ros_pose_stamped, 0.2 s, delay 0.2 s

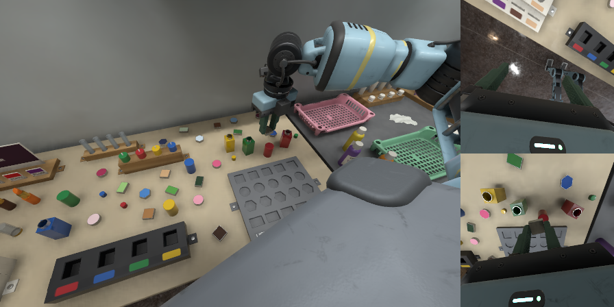R 478 -353 902, 2 0 -100, -5 -100 0, 27. L 335 369 978, 0 0 -100, 0 -100 0, 110. Base. Head -32 50. Camera 194 -41 1262, 55 -34 -77, -53 -85 0
right_pose: {position: {x: 0.4775, y: -0.3534, z: 0.9020}, orientation: {x: -1.000, y: 0.026, z: -0.008, w: 0.002}}
right_gripper: {position: 0.0275}
left_pose: {position: {x: 0.3348, y: 0.3694, z: 0.9776}, orientation: {x: -1.000, y: 0.000, z: 0.000, w: 0.000}}
left_gripper: {position: 0.1100}
base: {forward: 0.0000, left: 0.0000, turn_left: 0.000}
head: {pan: -0.559, tilt: 0.872}

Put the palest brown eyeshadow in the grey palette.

right_pose: {position: {x: 0.4439, y: -0.2660, z: 0.8788}, orientation: {x: -0.996, y: 0.091, z: -0.003, w: 0.004}}
right_gripper: {position: 0.0249}
left_pose: {position: {x: 0.3349, y: 0.3695, z: 0.9780}, orientation: {x: -1.000, y: -0.001, z: 0.000, w: 0.000}}
base: {forward: -0.0002, left: -0.0001, turn_left: 0.000}
